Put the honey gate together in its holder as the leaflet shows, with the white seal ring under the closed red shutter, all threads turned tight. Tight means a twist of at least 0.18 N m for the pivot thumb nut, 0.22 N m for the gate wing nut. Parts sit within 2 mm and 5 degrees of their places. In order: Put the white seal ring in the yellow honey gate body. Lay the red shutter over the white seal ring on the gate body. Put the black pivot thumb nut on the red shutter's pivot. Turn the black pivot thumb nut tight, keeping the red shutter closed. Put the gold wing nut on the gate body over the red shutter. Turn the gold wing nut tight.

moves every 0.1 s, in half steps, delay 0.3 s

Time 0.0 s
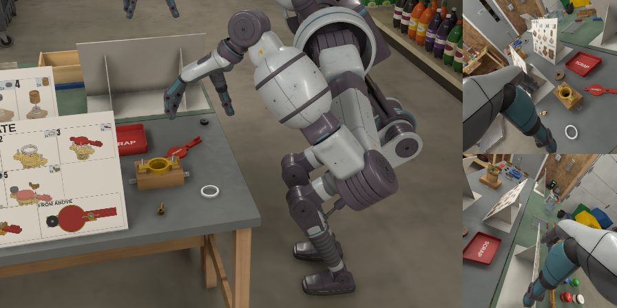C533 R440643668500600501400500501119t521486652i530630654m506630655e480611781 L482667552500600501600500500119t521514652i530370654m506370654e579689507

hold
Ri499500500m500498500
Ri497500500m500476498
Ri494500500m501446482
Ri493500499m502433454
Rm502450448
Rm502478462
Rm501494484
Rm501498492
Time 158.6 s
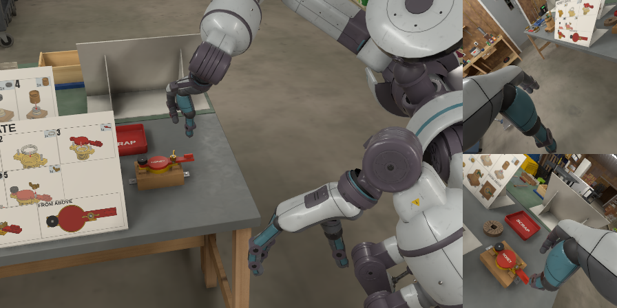C533 R468689577498600501448498585037t521518653i521598655m509554593e531608652 L528667420501600501600499500119t521514652i530370654m506370654e624689374

hold
hold
hold
hold
hold
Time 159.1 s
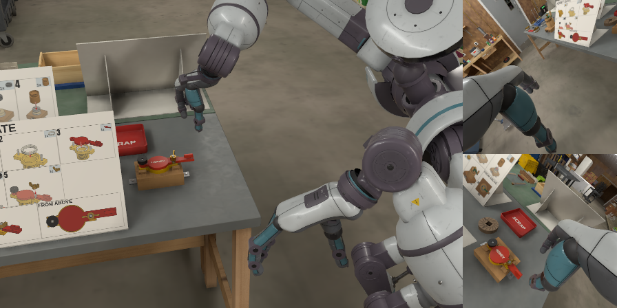C533 R473687578500600501448499585038t521518653i521598655m509554593e534608656 L528667420501600501600499500119t521514652i530370654m506370654e624689374

hold
hold
hold
hold
hold
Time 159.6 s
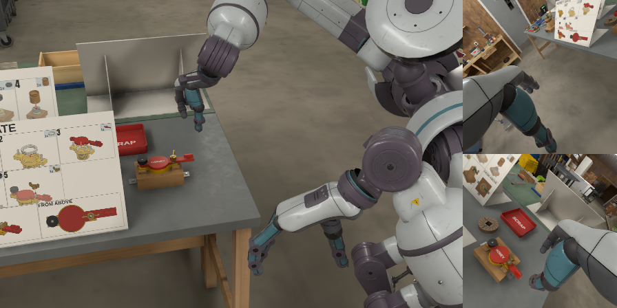C533 R473687579500600501448499585038t521518653i521598655m509554593e534608656 L528667420501600501600499500119t521514652i530370654m506370654e624689374

hold
hold
hold
hold
hold
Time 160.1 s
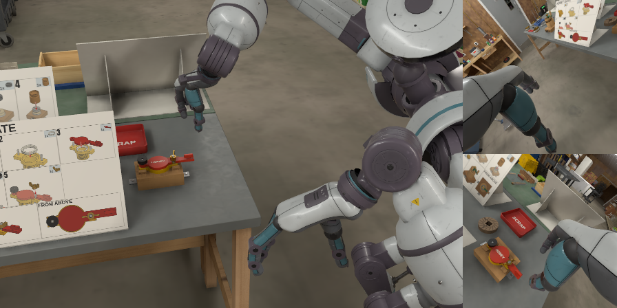C533 R473687579500600501448499585038t521518653i521598655m509554593e534608656 L528667420501600501600499500119t521514652i530370654m506370654e624689374

done
